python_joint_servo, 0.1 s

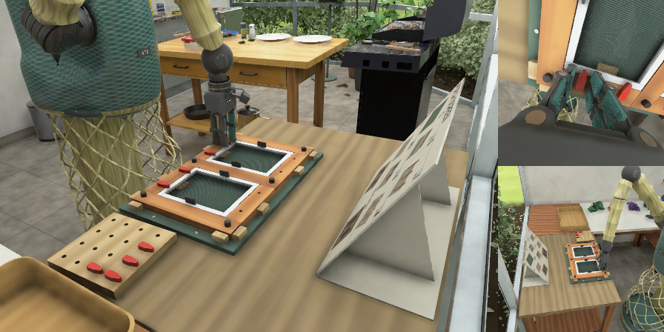R joints 137 3 16 125 -42 -19 52, 581 -115 49, 0 -1 -100, -3 -100 1, 28. Torso joints 681. Base. Camera 1161 -937 493, -46 75 -48, 87 49 -5
arm.servo_j([2.396, 0.047, 0.271, 2.175, -0.742, -0.332, 0.911])
arm.gripper.move(0.028)
torso.move(0.681)
base.move(0.000, 0.000, 0.000)

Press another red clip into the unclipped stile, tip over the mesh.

arm.servo_j([2.414, 0.058, 0.276, 2.182, -0.736, -0.347, 0.904])
